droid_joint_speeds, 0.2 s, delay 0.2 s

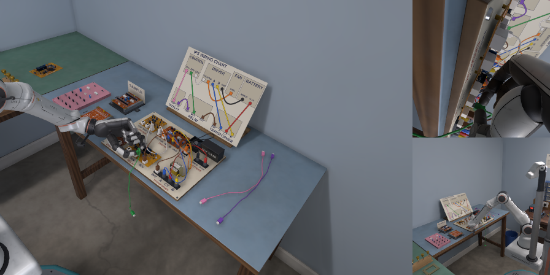R joints -26 35 106 -115 85 35, 661 -6 869, 0 -96 -29, 100 0 -1, 0, tips 25 52 154, 26 82 157, 9 63 94, -14 59 84, -31 57 76. Torso joints 412. Base. Camera 136 -671 1719, 62 42 -66, 63 -77 11

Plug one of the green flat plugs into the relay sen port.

[0.00, 0.00, 0.00, 0.00, 0.00, 0.00, 1.00, 0.000, 0.000, 0.000, 0.000, 0.000, 0.000, 0.000, 0.000, 0.000, 0.000, 0.000, 0.000, 0.000, 0.000, 0.000, 0.000, 0.000, 0.000, 0.00]
